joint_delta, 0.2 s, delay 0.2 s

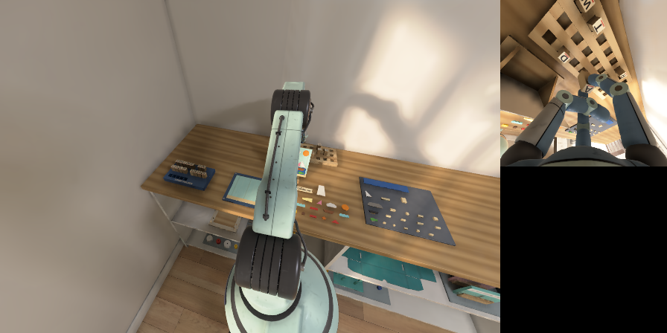R joints 87 60 54 -11 61 73, -36 -700 126, -24 -11 -97, -88 -40 26, 26, tips 0 28 102, 15 8 150, -15 8 150. Torso joints 314. Base. Head -73 46. Camera -8 133 728, 20 -67 -72, -96 -28 0

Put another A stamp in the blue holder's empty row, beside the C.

R409455577519421334485t500500499i495499498m505499498 B500500500 E500500
